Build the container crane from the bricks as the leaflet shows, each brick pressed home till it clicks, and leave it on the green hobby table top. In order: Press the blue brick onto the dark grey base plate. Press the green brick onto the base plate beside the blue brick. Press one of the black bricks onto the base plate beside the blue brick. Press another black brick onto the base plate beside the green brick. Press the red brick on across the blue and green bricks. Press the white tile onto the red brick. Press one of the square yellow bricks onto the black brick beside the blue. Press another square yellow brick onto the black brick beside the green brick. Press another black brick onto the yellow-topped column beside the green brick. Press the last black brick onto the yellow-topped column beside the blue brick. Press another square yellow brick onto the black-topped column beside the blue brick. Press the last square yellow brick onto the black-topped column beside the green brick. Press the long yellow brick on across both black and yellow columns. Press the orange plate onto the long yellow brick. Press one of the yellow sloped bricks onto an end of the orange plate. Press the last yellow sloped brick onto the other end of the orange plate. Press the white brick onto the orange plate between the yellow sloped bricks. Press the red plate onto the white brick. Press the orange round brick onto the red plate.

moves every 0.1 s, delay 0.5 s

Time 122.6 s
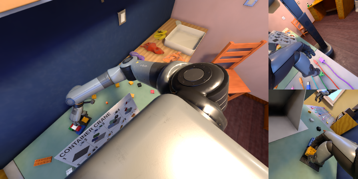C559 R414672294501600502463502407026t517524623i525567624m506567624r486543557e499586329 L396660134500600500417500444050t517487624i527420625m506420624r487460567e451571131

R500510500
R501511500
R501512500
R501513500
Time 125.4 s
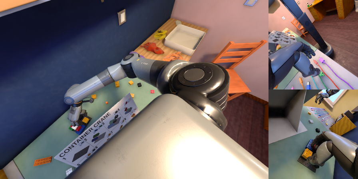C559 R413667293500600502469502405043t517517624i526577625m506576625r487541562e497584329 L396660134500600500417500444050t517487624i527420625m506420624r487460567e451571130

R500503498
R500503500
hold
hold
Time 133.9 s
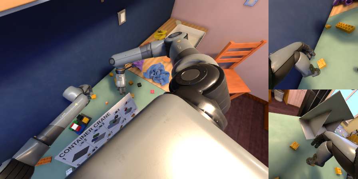C559 R480662350500600501497501400049t517514624i527580625m506580625r487540566e547569347 L415668343500600499523499403050t517487624i527420625m506420624r487460567e406598232

L500507500t500502500i500497500m500498500
L500514499500499500500
L500512499m500498500
L499506500
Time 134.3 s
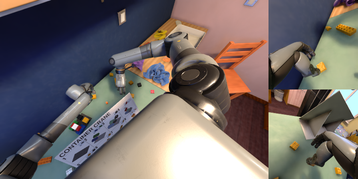C559 R480662350500600501497501400049t517514624i527580625m506580625r487540566e547569347 L416668344499600500524500403050t517487624i527420625m506420624r487460567e407598233

L500502500
hold
hold
hold
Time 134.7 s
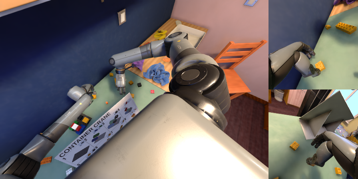C559 R480662350500600501497501400049t517514624i527580625m506580625r487540566e547569347 L416672344500600500525500403054t517488624i527418625m506418624r487460567e409600234

hold
L501508497500501500500t500495500i500505500m500505500
L502516494500502501500
L502517495t500495500i500505500m500505500
L501513498t500496500i500505500m500505500
L500508500t500496500i500505500m500505500
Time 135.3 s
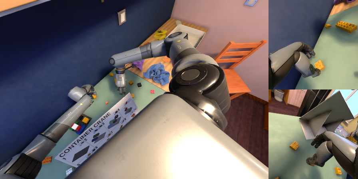C559 R480662350500600501497501400049t517514624i527580625m506580625r487540566e547569347 L416672344500600500524500403054t517488624i527418625m506418624r487460567e409600234

L500504501t500496500i500505500m500505500
Lt500496500i500505500m500505500
L500500500t500496500i500505500m500505500
Lt500496500i500505500m500505500
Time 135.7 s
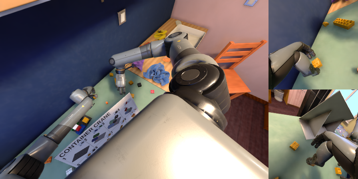C559 R480662350500600501497501400049t517514624i527580625m506580625r487540566e547569347 L416678342499600500523501403044t517484624i526423625m506423624r487460567e411602233

L500499499t500495500i500505500m500505500
L500496499t500499500i500501500m500501500
L500493500t500495499i500502499m500501499r500500499
L500490500t500490498i500503499m500503499r500500497
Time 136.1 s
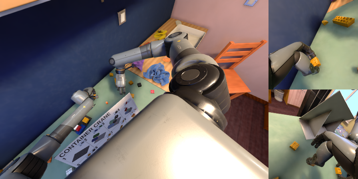C559 R480662350500600501497501400049t517514624i527580625m506580625r487540566e547569347 L416680342499600500523501403033t517479624i526430625m506430624r487460567e412602234

L500488500t501488497i500505498m500504498
L500491500t501490498i500505499r500500497
Lt501489498i499507499m500506498r500500497
Lr500500497
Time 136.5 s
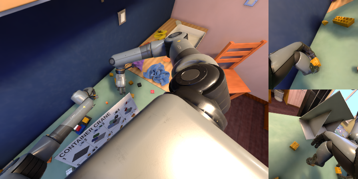C559 R480662350500600501497501400049t517514624i527580625m506580625r487540566e547569347 L416679342499600500523501403029t517478624i525432625m506432625r487460567e411602233

Lr500500497
L500499500
L500490499500504500500r500499497e491492499
L499479497500507500500e482486496
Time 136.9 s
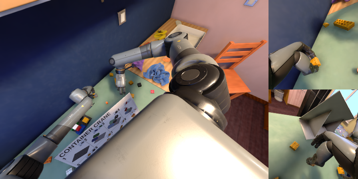C559 R480662350500600501497501400049t517514624i527580625m506580625r487540566e547569347 L416675342499600500523501403027t517476623i525432624m506432624r487460563e410601233

L495471489500511500500
L492467479500513500500r500499499
L488464468500514500500
L485464461500514500500
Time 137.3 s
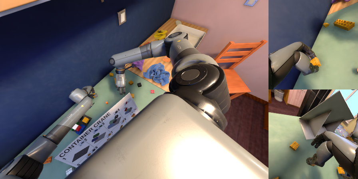C559 R480662350500600501497501400049t517514624i527580625m506580625r487540566e547569347 L416675342499600500522501402027t517476624i525433625m506433624r487460559e408600232

L483472456500514500500
L483482452499515500500
L482499450499515499500e482467462
L482512452500514499500e488471468
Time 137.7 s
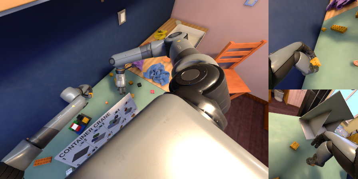C559 R480662350500600501497501400049t517514624i527580625m506580625r487540566e547569347 L414662336498600501506501400027t517477624i525433625m506433624r487458557e396591223

L484522458500514500500
L488527467499514500500
L493527481499512500500
L496525493500509500500
